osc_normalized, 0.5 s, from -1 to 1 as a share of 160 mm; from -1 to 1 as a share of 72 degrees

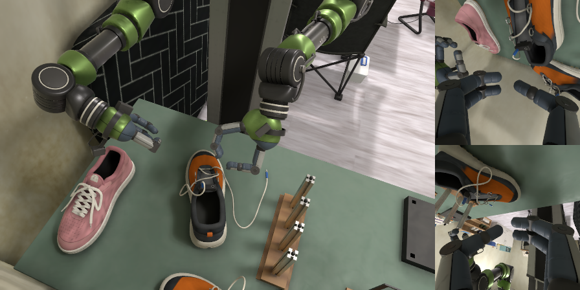R 435 -130 200, -34 56 -75, -63 -73 -26, 13, tips 0 -15 130, 12 14 130, -12 15 131. L 470 31 218, 53 -62 -58, 44 79 -43, 18, tips 0 18 130, 12 -17 131, -12 -17 131. Base. Camera 810 71 790, -55 -8 -83, -22 98 4

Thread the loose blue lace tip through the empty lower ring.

[0.095, 0.289, -0.452, 0.000, 0.000, 0.000, 0.89, 0.000, 0.024, -0.011, 0.000, -0.020, -0.008, 0.000, -0.022, -0.007, -0.392, 0.333, -0.118, 0.074, 0.313, 0.186, 0.69, 0.000, 0.008, 0.001, 0.000, -0.007, 0.000, 0.000, -0.007, 0.000, 0.000, 0.000, 0.000]
